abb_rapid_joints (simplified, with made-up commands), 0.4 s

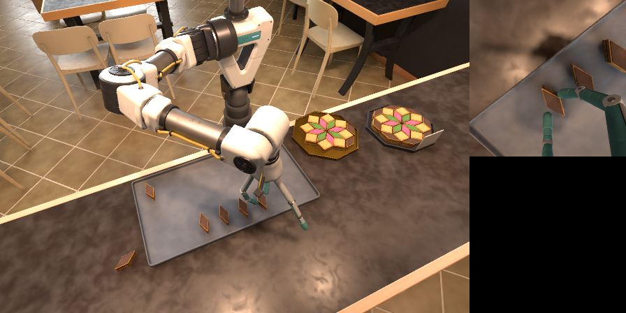R joints 119 46 -110 84 -73 86 16, 608 -214 36, -2 5 -100, -95 -32 0, 112, tips 0 -138 177, 21 12 200, -21 12 200. Torso joints 239. Base. Camera 950 -452 721, -59 26 -77, 44 90 -4
MoveAbsJ [118.8,45.8,-109.7,83.9,-73.0,86.3,16.3], v10, fine, tool0;
g_MoveTo 111.6;
Set_thumb [0.0,-137.8,177.3];
Set_index [21.1,12.2,199.6];
Set_middle [-21.3,12.1,199.9];
Set_torso [239.0];
Set_base [0.0,0.0,0.0];

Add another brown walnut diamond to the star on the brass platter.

MoveAbsJ [117.9,45.9,-109.8,84.2,-73.5,85.4,16.5], v30, fine, tool0;
g_MoveTo 110.9;
Set_thumb [0.0,-137.0,177.7];
Set_index [20.0,11.7,200.1];
Set_middle [-20.4,11.5,200.3];
Set_base [0.1,0.0,0.0];
